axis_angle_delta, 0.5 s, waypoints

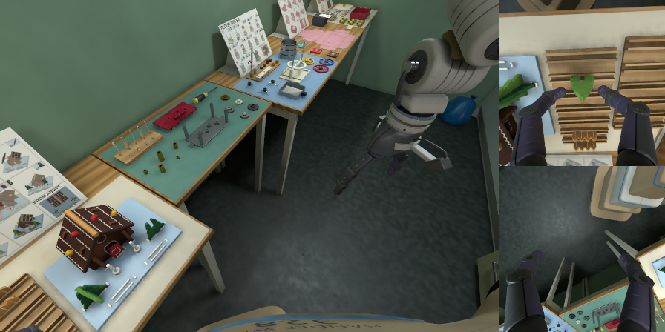R 295 -329 312, 0 0 -100, -11 99 0, 123, tips 0 -70 146, 0 70 147. L 200 431 83, 0 0 -100, -70 72 0, 50, tips 0 34 146, 0 -33 146. Base. Camera 90 -19 675, 63 -17 -76, -26 -97 0

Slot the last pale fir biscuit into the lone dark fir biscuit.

right position: 0.0 0.0 0.0; gripper: 12.3; thumb: 0.0 0.0 0.0
left position: -0.1 0.0 -2.2; rotation: -0.51 -0.86 -0.04 0.2; gripper: 5.1; thumb: 0.0 0.1 0.0; index: 0.0 -0.1 0.0
